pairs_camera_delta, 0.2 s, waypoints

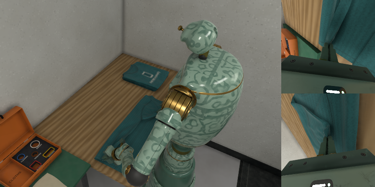R 130 134 1614, -61 35 71, 64 74 18, 3. L -209 379 1320, -62 35 70, 64 74 19, 3. Base. Camera 1203, 6 -75 -66

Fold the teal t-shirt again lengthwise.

R: position x=+5 y=+4 z=+0 rotation rx=+1.0 ry=-1.1 rz=+1.4 grip=-1 | L: position x=+5 y=+3 z=-1 rotation rx=+1.0 ry=-1.0 rz=+1.3 grip=-3 | base forward=+0 left=+0 turn_left=+0.0
